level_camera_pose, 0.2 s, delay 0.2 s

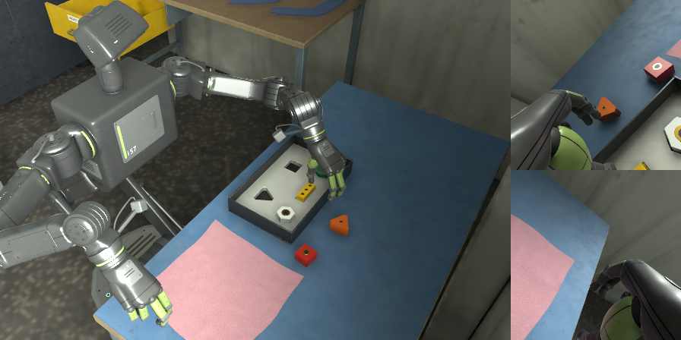R -214 843 486, 0 100 0, 78 0 -62, 57, tips 15 11 124, 24 82 125, 6 83 125, -10 40 66, -22 39 59. L 175 893 868, 0 100 -2, -65 1 76, 62, tips 15 -8 125, 24 -85 126, 6 -84 125, -10 -40 65, -21 -39 58. Base. Camera 983, 0 69 72, 100 0 0
R446711371500600500578500438057t500500500i500500500m500500500r500500500l500500500 L544723467500600498435501576062t500500500i500500500m500500500r500500500l500500500 B500500500

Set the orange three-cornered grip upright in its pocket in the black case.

R447711371500600500578500438057t500499500i500501500 L555725451500600500454500589062m501500500r500500501l500500501
